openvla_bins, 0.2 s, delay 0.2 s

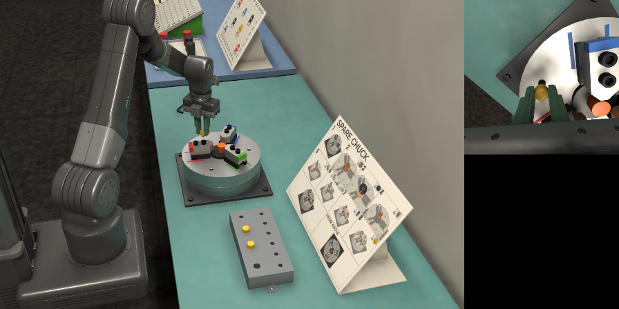R -97 -78 1681, 0 81 58, 91 24 -35, 18. Base. Camera 1051, 0 -81 -59

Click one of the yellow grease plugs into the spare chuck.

128 133 132 128 128 128 0 128 128 128
